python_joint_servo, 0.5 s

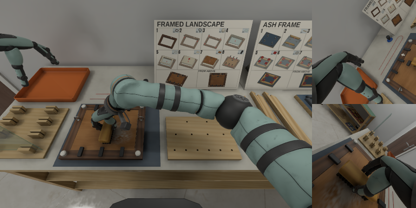R joints 80 14 -63 90 91 -72 17, 399 179 901, 0 2 -100, 1 100 2, 32, tips 13 16 105, 18 60 105, 4 61 105. L joints 58 100 -24 119 120 -82 50, 459 316 1102, 0 0 -100, -95 30 0, 81, tips 13 10 103, 18 -89 104, 3 -89 105. Torso joints 211. Base. Head 0 41. Camera 161 2 1328, 63 0 -78, 0 -100 0
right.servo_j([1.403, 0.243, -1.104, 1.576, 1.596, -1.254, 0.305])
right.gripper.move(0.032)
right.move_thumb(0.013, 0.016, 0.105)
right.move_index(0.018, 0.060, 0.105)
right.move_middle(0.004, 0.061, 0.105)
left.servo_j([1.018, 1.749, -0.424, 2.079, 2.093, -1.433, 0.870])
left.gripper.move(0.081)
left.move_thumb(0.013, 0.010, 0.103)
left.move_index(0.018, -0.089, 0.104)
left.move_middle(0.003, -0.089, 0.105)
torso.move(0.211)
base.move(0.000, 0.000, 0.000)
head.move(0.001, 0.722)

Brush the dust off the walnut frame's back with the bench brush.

right.servo_j([1.314, 0.473, -1.074, 1.808, 1.651, -1.284, 0.294])
right.gripper.move(0.016)
right.move_thumb(0.015, 0.035, 0.099)
right.move_index(0.017, 0.048, 0.102)
right.move_middle(0.004, 0.054, 0.103)
left.servo_j([1.015, 1.750, -0.424, 2.078, 2.093, -1.431, 0.867])
